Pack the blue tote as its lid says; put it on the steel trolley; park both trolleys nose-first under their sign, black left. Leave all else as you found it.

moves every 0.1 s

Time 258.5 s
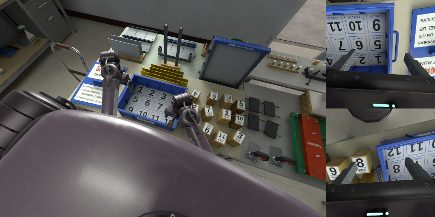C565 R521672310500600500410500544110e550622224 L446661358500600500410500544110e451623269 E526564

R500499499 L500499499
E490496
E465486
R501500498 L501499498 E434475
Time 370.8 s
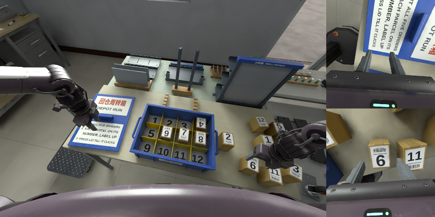C555 R608658284500600500590500457072e633556222 L422642324500600500501500600040e389527275 E500554

R500524500
R500523500500500500500
R500518499
R500509498
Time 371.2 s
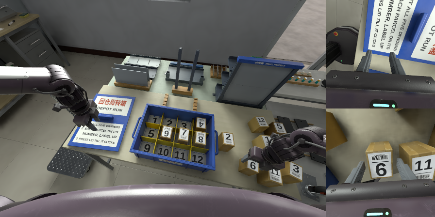C555 R608668284500600500590500457072e633555228 L422642324500600500501500600040e389526275 E500554

R499502498
R499499499
R499499499500500500477
hold
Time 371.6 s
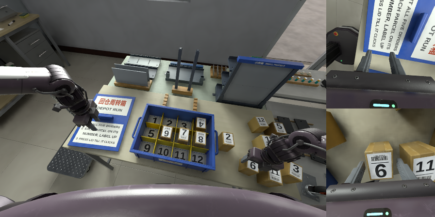C555 R608669284500600500590500457072e633555229 L422642324500600500501500600040e389527275 E500554

hold
hold
hold
hold
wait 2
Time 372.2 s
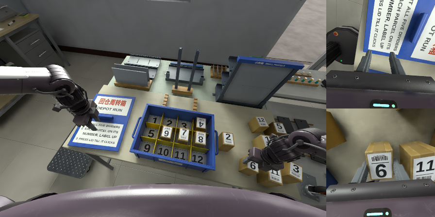C555 R608669284500600500590500457053e633555229 L422642324500600500501500600040e389527275 E500554

R499487500
R496473500
R484464502500499500500
R471460504
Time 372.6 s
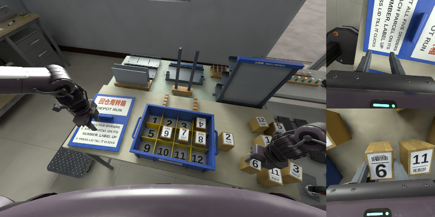C555 R605659284500600500591500458053e633555225 L422642324500600500501500600040e388527275 E500554

R464460506500498500500
R461463506
R458466507500498500500
R456470507500498500500
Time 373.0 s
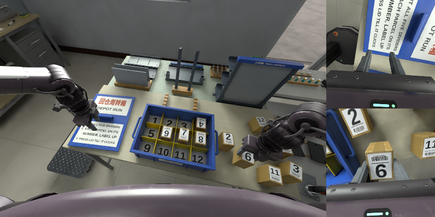C555 R588643287500600500592500460053e634554233 L422642324500600500501500600040e389527275 E500554

R453479508499497500500
R449489508499497500500
R446496509500497501500
R445499509e471485567
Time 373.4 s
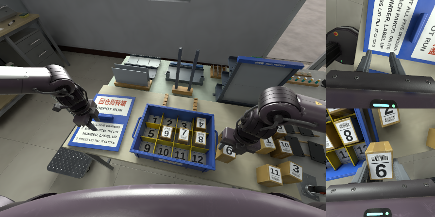C555 R566637292500600500594499465053e629550259 L422642324500600500501500600040e389526275 E500554

R446500509500498501500e463477566
R448500509500497500500e457481560
R448500508500497500500e452489553
R446499508501497501500e447487546
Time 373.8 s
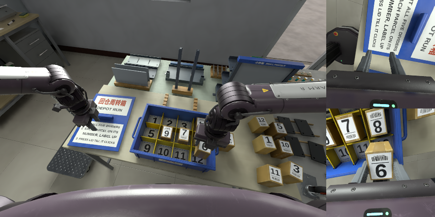C555 R543637296501600499595499468053e611543286 L422642324500600500501500600040e389526274 E500554

R446500508501497501500e446489539
R448501508500497500500e448496532
R448500508500497500500
R447500509500497501500
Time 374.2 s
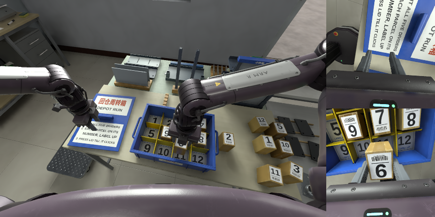C555 R519637300501600500596499472053e587540301 L422642324500600500501500600040e389526274 E500554

R448500508500497501500e448497515
R448500508501497501500e445490510
R448500509501497500500e447495506
R450500508500498500500e449503502
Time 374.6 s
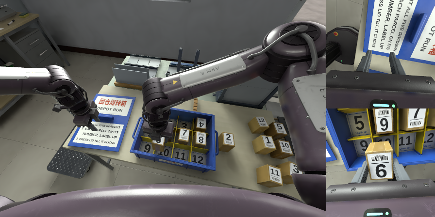C555 R496639305501600500597499476053e563539306 L422643324500600500501500600040e389527274 E500554

R459499507500498501500
R471499505
R486499502
R497499499
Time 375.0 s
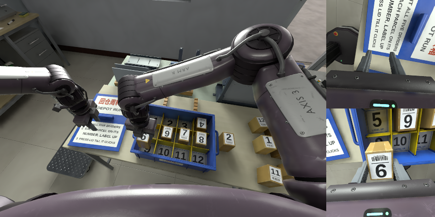C555 R482638307500600500598500478053e551540306 L422642324500600500501500600040e390526274 E500554

hold
hold
hold
hold
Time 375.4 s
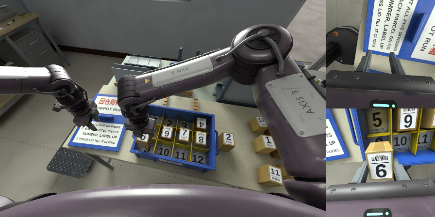C555 R482638307500600500598500478053e550540306 L422642324500600500501500600040e389526274 E500554

hold
R502499499
hold
R502499500
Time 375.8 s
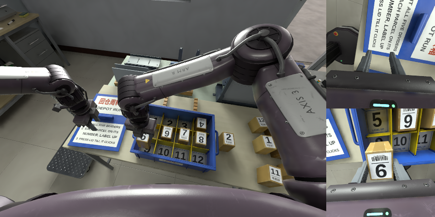C555 R482638307500600500598500478053e550540306 L422642324500600500501500600040e390526274 E500554

hold
hold
R501512498500499500500
R501527497
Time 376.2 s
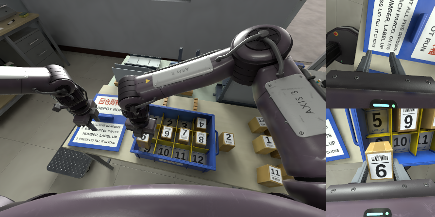C555 R482640307500600500598500479053e550541306 L422642324500600500501500600040e390526274 E500554

R501538498
R501544499501500500500
R502544498
R502539498e490521498
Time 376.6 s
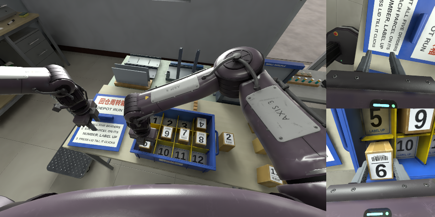C555 R482659307501600500598499479053e546552306 L422642324500600500501500600040e390526274 E500554

R501528499
R501517499500500500510
R501507499500500500509
hold
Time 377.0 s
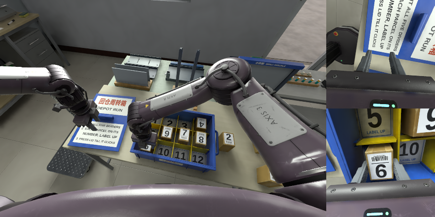C555 R482668307501600500598499479053e544557306 L422642324500600500501500600040e390526274 E500554

hold
hold
hold
hold
hold
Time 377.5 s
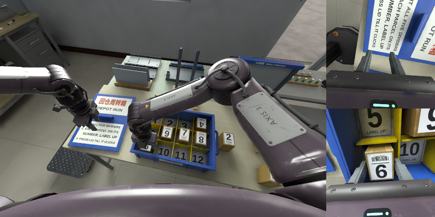C555 R482668307500600500598500479062e544557306 L422642324500600500501500600040e390526274 E500554

hold
R501488499
R502475499500501500500
R508463500500506500500
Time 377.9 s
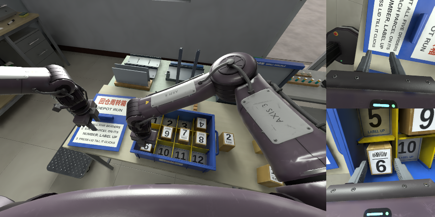C555 R483661307500600500597500477062e545554306 L422642324500600500501500600040e390526274 E500554

R515458500500511500524
R520470500500514500500
R525486500500516500500
R533496501500517500500
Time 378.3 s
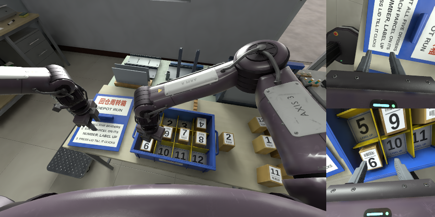C555 R492650308500600500590500456068e556548307 L422642324500600500501500600040e390526274 E500554

R539500502500518500500
R544501502500518500500e540497497
R547502502500517500500
R547502502500517500500
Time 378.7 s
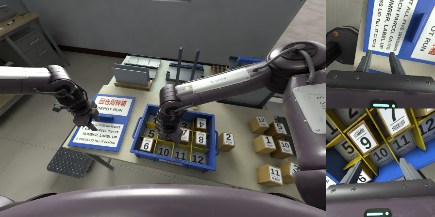C555 R512651309500600500575500434086e574547306 L422643324500600500501500600040e389526274 E500554

R547502502500518500500
R547502502500518500500
R547502502500518500500
R547502502500518500500e537499480
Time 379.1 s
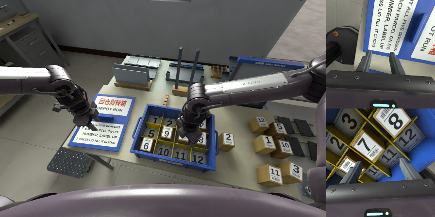C555 R532652310500600500553500415086e594548298 L422642324500600500501500600040e389526274 E500554

R547501502500517499500e536497478
R546501502500517500500e535499475
R547502503500518500500e533500473
R547502502500518500500e530500472
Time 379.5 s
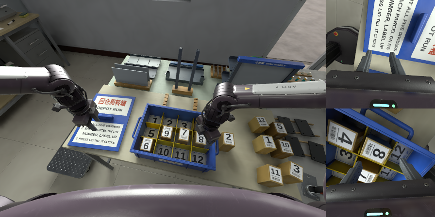C555 R553652311500600500528500404086e610547287 L422642324500600500501500600040e389526274 E500554

R546501502500518500500e526502472
R547502502500517499500
R546502502500517499500
R546501503500518500500e521509469
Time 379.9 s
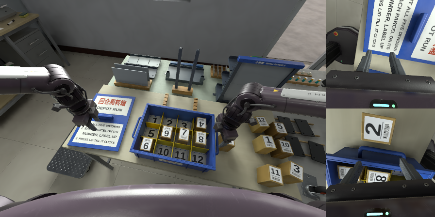C555 R573653313500600500501500400086e622548273 L422642324500600500501500600040e389526274 E500554

R545501502500517500500
R537502501500514500500
R526501501500510500500
R513500501500505499500
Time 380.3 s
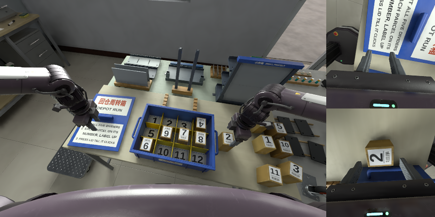C555 R587654314500600500482500402086e627551262 L422642324500600500501500600040e388526275 E500554

R504499500500502499500
hold
hold
hold
hold
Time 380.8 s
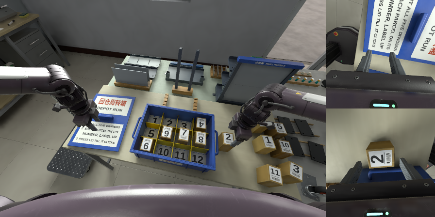C555 R588654314500600500481500402086e628551262 L422642324500600500501500600040e389526274 E500554

R499499499
hold
R499499499
hold
hold
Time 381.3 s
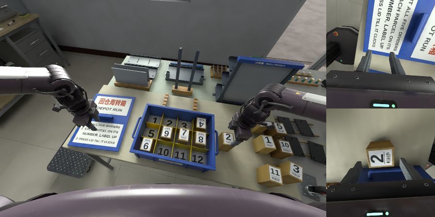C555 R588654314500600500482500402086e628551262 L422642324500600500501500600040e389526274 E500554

R499508499
R499516499
R500521499
R500523499
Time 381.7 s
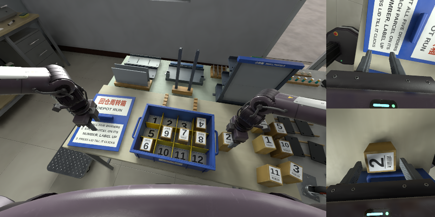C555 R587662314500600500482500402086e627553264 L422642324500600500501500600040e389526274 E500554

R499522499
R500517499
R500509499501500500500
hold
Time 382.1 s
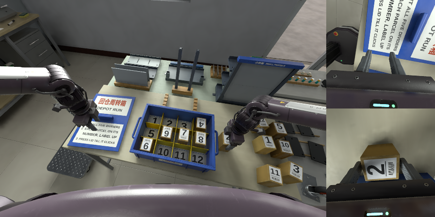C555 R587668314500600500482500402086e625555266 L422642324500600500501500600040e389526274 E500554

hold
R500499499500500500480
R500499499
hold
hold
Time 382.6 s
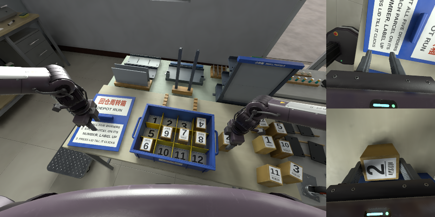C555 R587668314500600500482500402073e625555266 L422642324500600500501500600040e389526274 E500554

hold
hold
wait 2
R500487499
R500473499e504490494
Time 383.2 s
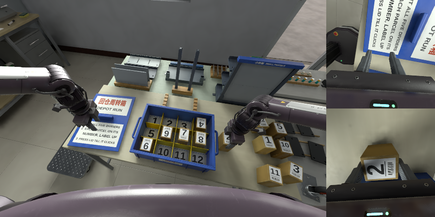C555 R587666314500600500482500402071e626555265 L422642324500600500501500600040e389526274 E500554

R499459499e505487491
R499450499500499500500e505486487
R497447500500496500500e504486490
R494450501500491500500
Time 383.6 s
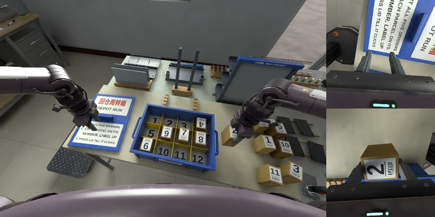C555 R587646314500600501484501401071e629549259 L422642324500600500501500600040e389526274 E500554

R487463505500488500500
R481479508499486500500
R477491509499483500500
R475497510500482500500
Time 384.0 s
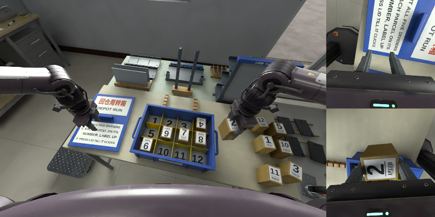C555 R579635317500600500506500400071e626545265 L422643324500600500501500600040e389527275 E500554

R472499511501482500500
R469500512501482500500e479491531
R467500513500482500500e477492532
R466499514500482500500e474496532
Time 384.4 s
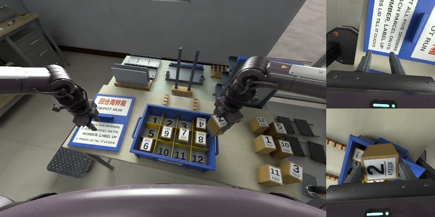C555 R566635323500600500534500406071e618542277 L422642324500600500501500600040e389526274 E500554

R466500514500482500500e475498529
R467501513501482500500e473497527
R467500513501482501500
R467500513500482500500
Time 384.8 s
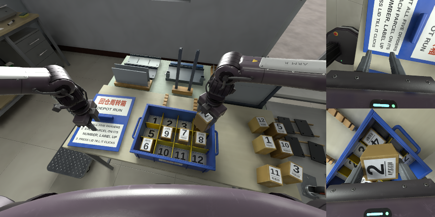C555 R551636329500600500559500419071e607541288 L422643324500600500501500600040e389526274 E500554

R467500513500482500500
R467500513500482500500
R467500514501482500500
R467500514501482501500
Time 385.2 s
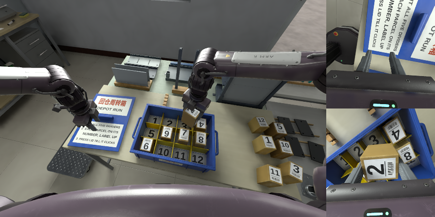C555 R536637336501600500579500439071e594541298 L422643324500600500501500600040e389526274 E500554

R468500513500482501500
R469500513500482500500e462498514
R468500513500482500500e461497512
R469500513501483500500
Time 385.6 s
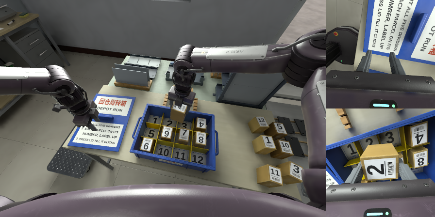C555 R522637343500600500593500463071e578540304 L422643324500600500501500600040e389526274 E500554

R475500510501486500500
R482500507500489500500
R492499503500494501500
R499499500
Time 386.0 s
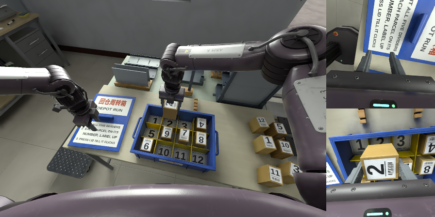C555 R513638346500600500598500479071e570540305 L422643323500600500501500600040e390526274 E500554

hold
hold
hold
hold
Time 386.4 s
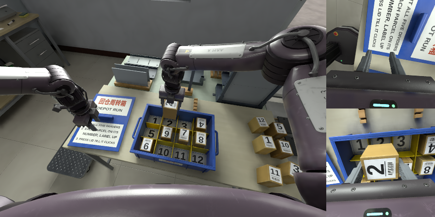C555 R513638347500600500598500479071e569540306 L422643324500600500501500600040e389526274 E500554

R501512499
R502526499500500499500
R502537499
R501543500
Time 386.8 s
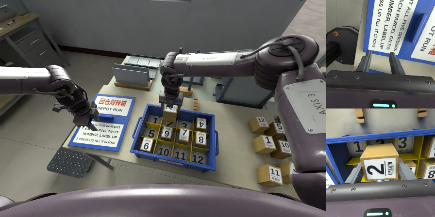C555 R513648347501600500598499479071e567546307 L422643324500600500501500600040e389526274 E500554

R501544499
R501538499
R502527498
R502516498501500500510
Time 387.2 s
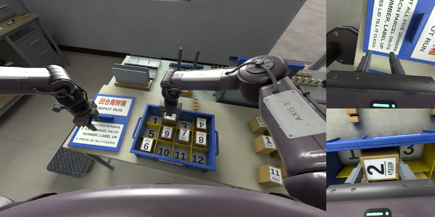C555 R513665347501600500598499479071e563557307 L422643323500600500501500600040e389526274 E500554

R501507499501501500509
R501501499
hold
hold
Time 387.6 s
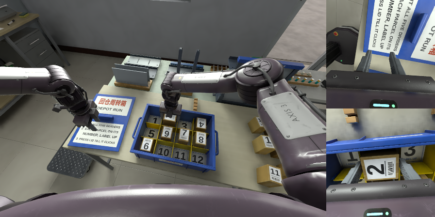C555 R513667347501600501598499478080e563558307 L422643324500600500501500600040e389527274 E500554

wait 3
R501499499
hold
R502499499
hold
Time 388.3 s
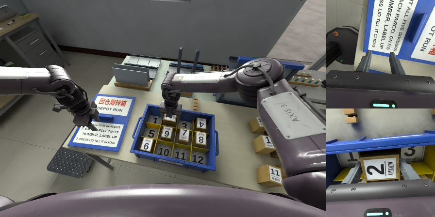C555 R514667347501600501598499478080e563558307 L422643324500600500501500600040e389526274 E500554

hold
hold
R501488499
R502475498e504483500
R509464494
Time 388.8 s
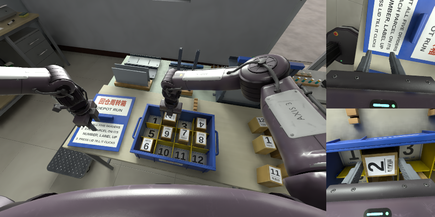C555 R514662347501600501598500478080e565554307 L422643324500600500501500600040e389526274 E500554

R517461488499501500492
R529472480
R539488474500502500500
R544498471500502500500
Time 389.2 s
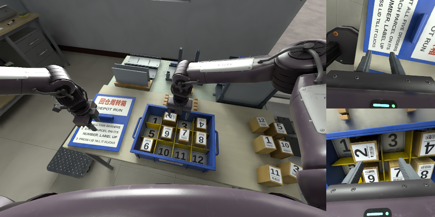C555 R525650339501600501597500476080e581546304 L422643324500600500501500600040e389526274 E500554

R545500470e543494483
R544502470499501500500e540496481
R543501471500502500500e539497478
R543501471500502500500e538498475
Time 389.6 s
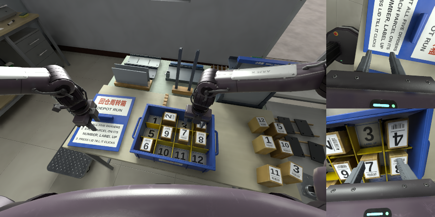C555 R544651327500600501597500474072e600543295 L422643324500600500501500600040e389526274 E500554

R544502470e539505470
R544502471500501500500e541510464
R544502471499502500500e539514460
R543501471e534512458
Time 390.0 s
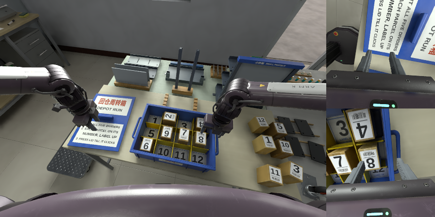C555 R563651314500600500596500472072e618547278 L422642324500600500501500600040e389526274 E500554

R544502470500501499500e530509454
R544502470500502499500e526506451
R543501471e524510446
R542500471500501500500e518511444
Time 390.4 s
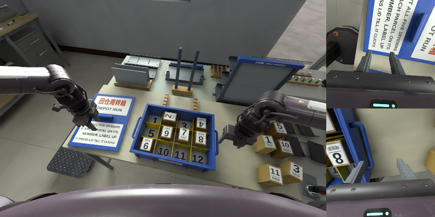C555 R582652301500600500595500470072e630551255 L422642324500600500501500600040e389526274 E500554

R544502470
R543502471500502500500
R543501471
R543501471500502500500
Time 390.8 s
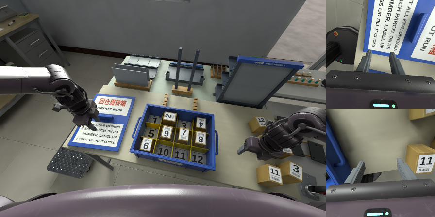C555 R602653289500600500595500468072e633555228 L422642324500600500501500600040e389526275 E500554

R543501471e494500455
R543501471500501499500e492497461
R541501472500501499500e491498465
R533501477500501500500e492499475
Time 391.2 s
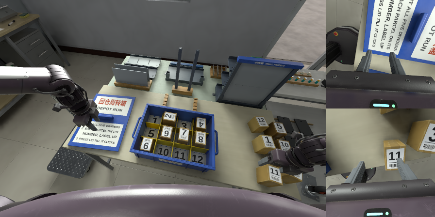C555 R621654276500600501594500466072e629555209 L422642324500600500501500600040e389527275 E500554

R524501483500501500500e494501485
R512500491
hold
hold
